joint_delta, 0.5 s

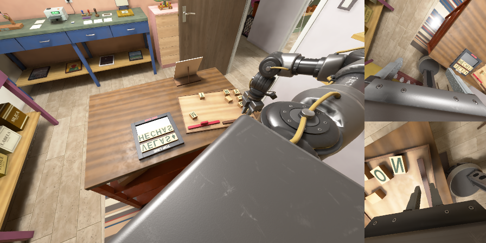R joints 84 104 -104 110 -72 -5 36, 211 -636 926, 0 0 -100, -85 53 0, 23. L joints 137 6 -143 62 -80 61 128, 584 237 1314, 1 0 -100, 0 -100 0, 110. Torso joints 800. Base. Head -43 53. Camera 88 -51 1491, 45 -41 -79, -68 -73 -1

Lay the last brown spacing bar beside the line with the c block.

R492491472490535493496500 L500500500500500500500500 B500500500
